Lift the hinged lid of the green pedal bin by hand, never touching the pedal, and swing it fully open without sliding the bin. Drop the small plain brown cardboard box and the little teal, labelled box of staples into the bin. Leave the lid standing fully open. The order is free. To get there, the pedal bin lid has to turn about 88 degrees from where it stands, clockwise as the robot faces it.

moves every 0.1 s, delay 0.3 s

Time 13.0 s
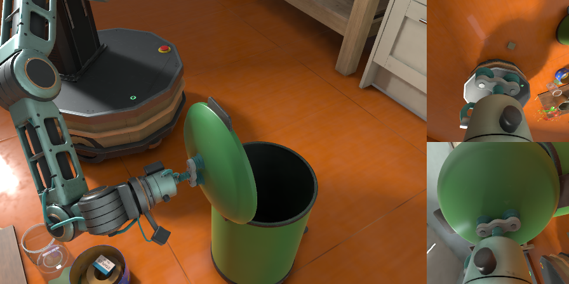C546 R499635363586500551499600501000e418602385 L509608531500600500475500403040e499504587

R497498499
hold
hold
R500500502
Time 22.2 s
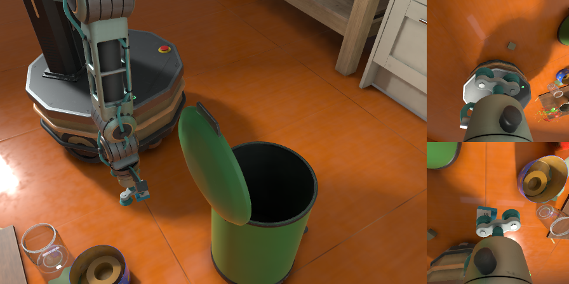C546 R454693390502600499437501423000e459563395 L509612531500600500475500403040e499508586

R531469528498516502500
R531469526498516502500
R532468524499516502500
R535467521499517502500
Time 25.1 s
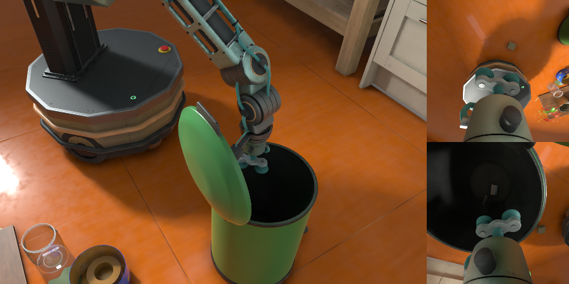C546 R528665392500600500405500531040e477555414 L509612531500600500475500403040e499508586

R494486542500490501500
R493498548501489501500
R492507550501489500500
R492513550500488500500
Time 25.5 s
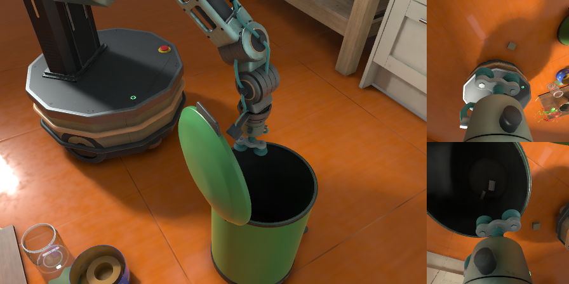C546 R527655400501600500403501526040e475544417 L509612531500600500475500403040e499508586

R492518547500488500500
R493522546500489500500
R493526544500489501500
R493528543501489501500
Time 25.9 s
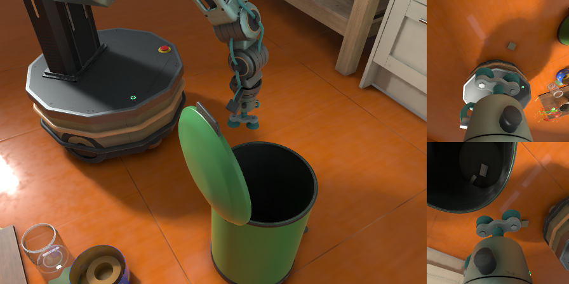C546 R523657421500600500400500509040e478539424 L509612531500600500475500403040e499508586

R493530542501489500500
R493531541500488500500
R493532539500488500500
R493533539500489500500
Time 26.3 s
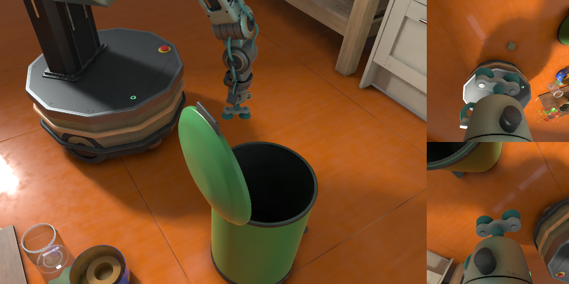C546 R519668441500600500400500493040e485545433 L509612531500600500475500403040e499508586

R494534539500489499500
R495534538500489499500
R494535538500489500500
R493535537500489500500
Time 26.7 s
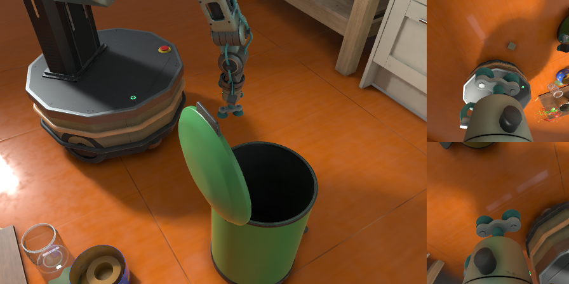C546 R516681456499600500403499477040e492556445 L509612531500600500475500403040e499508586

R493535537500488500500
R494535536500489500500
R494536536500489499500
R494537536500488499500e495540523
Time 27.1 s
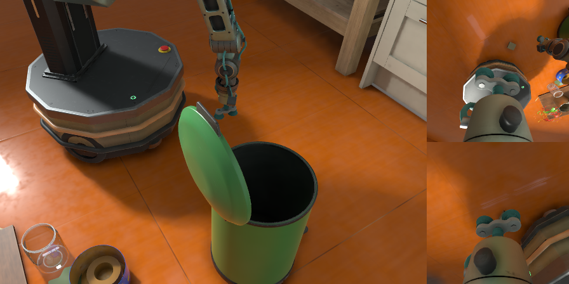C546 R513698475499600500409499460040e496570457 L509612531500600500475500403040e499508586

R494538534500488500500e492546517
R494540531500489500500e488548512
R495540525500491500500e485548512
R496539519500493500500 L500499500
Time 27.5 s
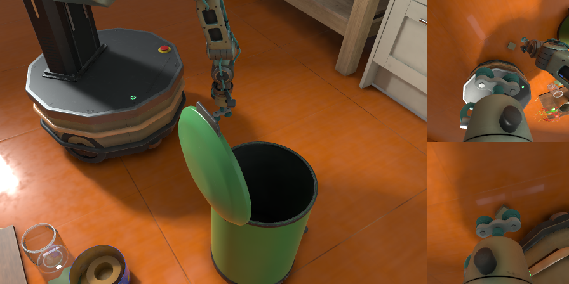C546 R510714491500600500417500444040e496587470 L509612531500600500475500403040e499508586

R498532511500496499500
R499524505
R500513501
hold
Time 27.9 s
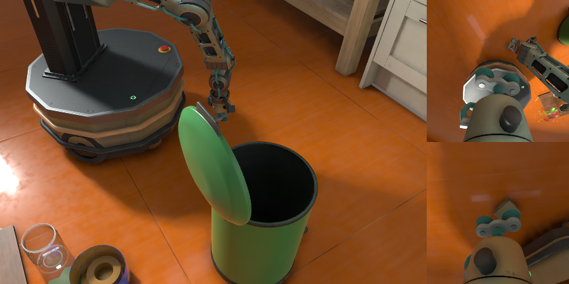C546 R508731503499600500425499433040e489607476 L509612531500600500475500403040e499508587

hold
hold
R495504505500500500460
R490509510
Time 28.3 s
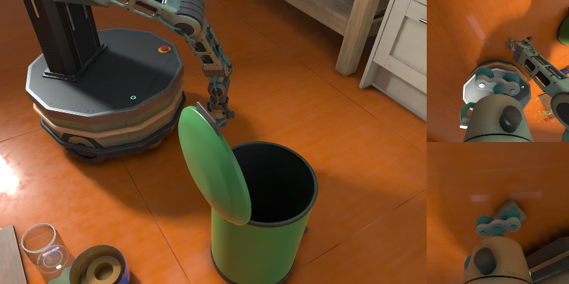C546 R508737504500600500426500432040e486614479 L509612531500600500475500403040e499508587

R489513511
R492514508e488518503
R495512504
R498510501
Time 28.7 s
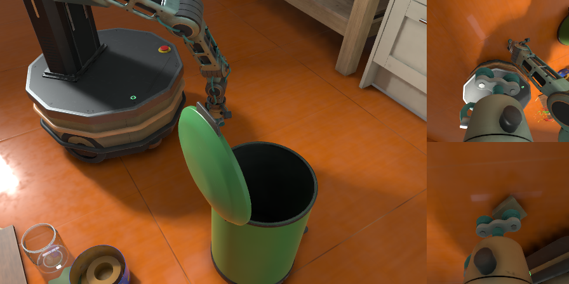C546 R505739506500600500426500432000e484616480 L509612531500600500475500403040e499508587

R499509501
R500508500
hold
hold
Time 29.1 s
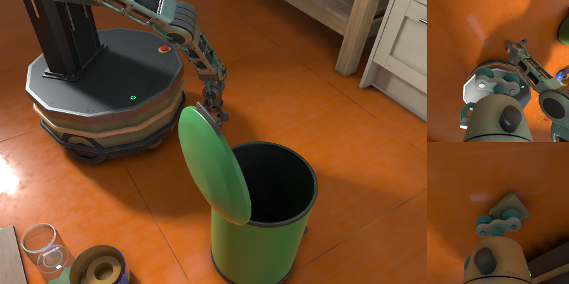C546 R503745508500600500426500432000e480623482 L509612531500600500475500403040e499508587

R500499500
R501494500
R501485500
R501477500
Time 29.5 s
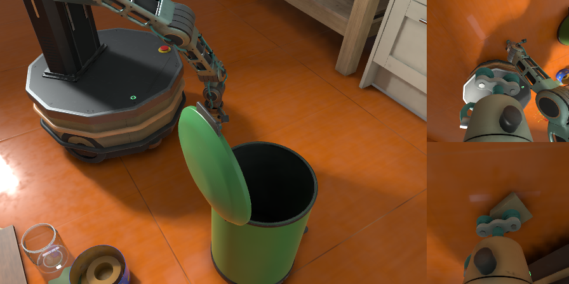C546 R503746508499600499426498432000e478625483 L509612531500600500475500403040e499508587

R501473501
R501474501
R500484500
R500494500
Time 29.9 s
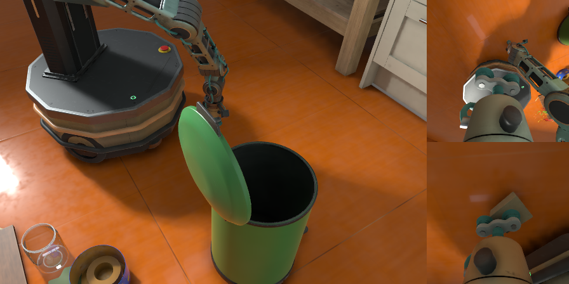C546 R503739508499600499426498432000e483618481 L509612531500600500475500403040e499508587

hold
R501500500502500498500
hold
R500500500502499498500
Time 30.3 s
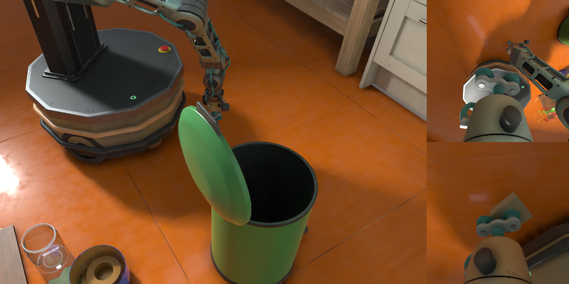C546 R503733508499600499426498433000e487611479 L509612531500600500475500403040e499508587

R500500500502499498500
R500500500502500498500
hold
R501499499502500498500
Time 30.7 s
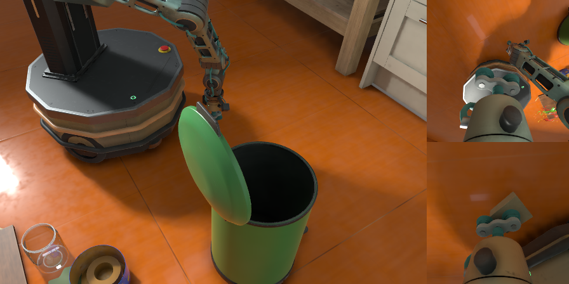C546 R503733508499600499427499432000e487611478 L509612531500600500475500403040e499508587

R502490496
R504480491
R506471484502499499500
R508465477502498499500
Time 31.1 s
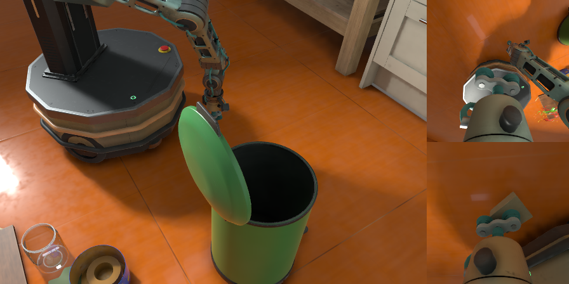C546 R503732508500600500427500432000e488610478 L509612531500600500475500403040e499508587

R509462472502498499500
R510461469502498499500
R510461468501498499500
R510462468501497499500
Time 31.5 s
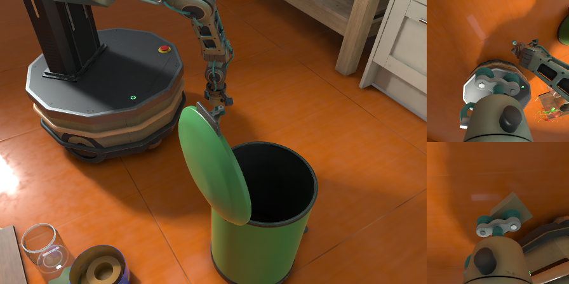C546 R506721501500600500428501431000e493598470 L509612531500600500475500403040e499508587

R510462467
R509462467502498500500
R509462467502497500500
R509463467
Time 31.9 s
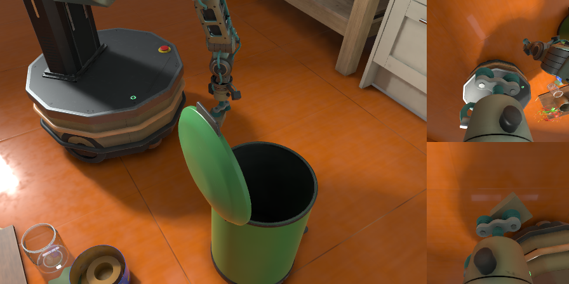C546 R511702486501600500430501428000e496580459 L509612531500600500475500403040e499508587

R509462467502498499500
R508462466502497499500
R508463465e486468476
R508464466501498499500e485470478
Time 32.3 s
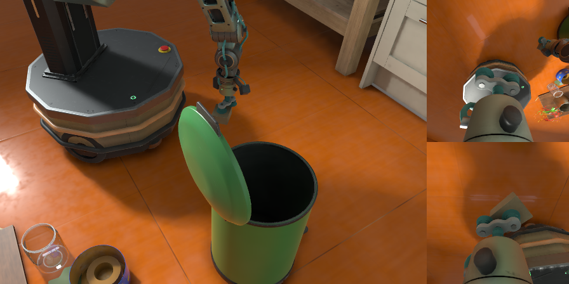C546 R515685471500600500433500426000e494563448 L509612531500600500475500403040e499508587

R508464465501498499500e484472479
R508464464502498499500e482473478
R508465464502497499500e481476479
R508467462e481479480
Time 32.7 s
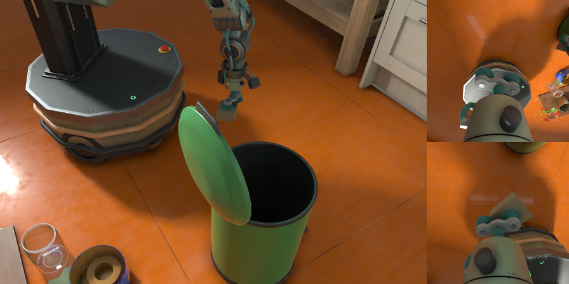C546 R518669456500600500436500423000e488548438 L509612531500600500475500403040e499508587

R508469460502498499500e482483481
R509472459502497499500e484487483
R509477456e487492484
R509484453501498499500e490499484
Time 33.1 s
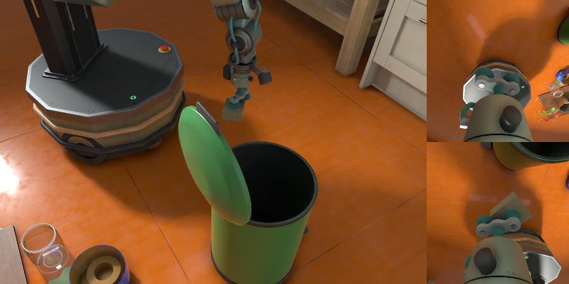C546 R522654439500600500438500421000e481537431 L509612531500600500475500403040e499508587

R510492451501498499500e494507484
R510502451502498499500e498516484
R510513453502497498500e503525484
R509522457501497498500e506532485
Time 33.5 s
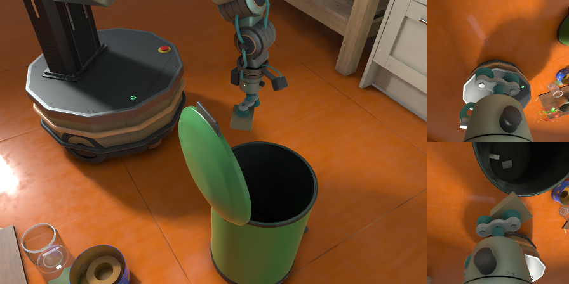C546 R527645420500600500442500419000e475533425 L509612531500600500475500403040e499508587

R507531465501498498500e507537486
R505536474501499498500e508539489
R503534485501499498500e506534492
R501528493500500500530e503527495
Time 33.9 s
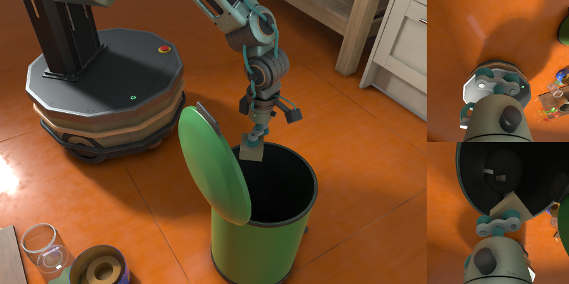C546 R531652400500600500445500417000e477542420 L509612531500600500475500403040e499508587

R500516499500500500500e500515496
hold
hold
hold
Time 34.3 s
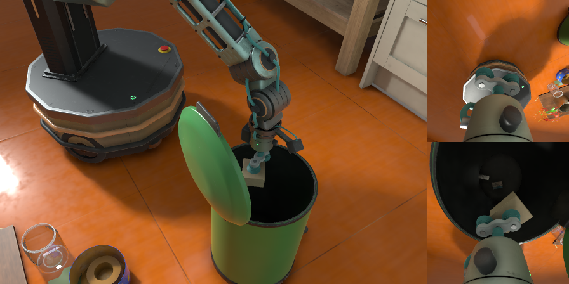C546 R532665394498600499446498416000e480557418 L509612531500600500475500403040e499508587

hold
hold
hold
R501491500
